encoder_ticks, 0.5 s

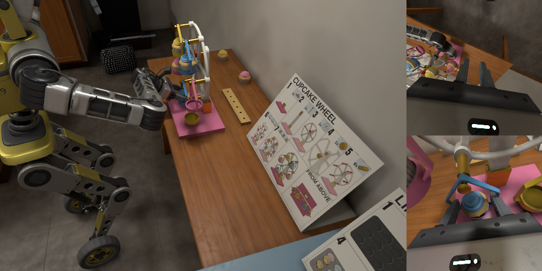R joints 65 24 -92 103 9 -89 97, 532 -83 72, 81 -17 -57, -21 -98 0, 69. L joints 140 67 -98 122 -53 90 -128, 318 202 372, 18 -29 -94, 18 95 -26, 24. Torso joints 340. Base. Camera 117 -960 768, 36 62 -70, 86 -50 0
2785,2323,996,3222,2151,1038,3155,69,3641,2809,931,3440,1446,3077,592,24,340,0,0,2048

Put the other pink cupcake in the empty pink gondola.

2782,2326,998,3253,2149,1010,3157,64,3642,2809,931,3440,1447,3077,592,24,340,0,0,2048
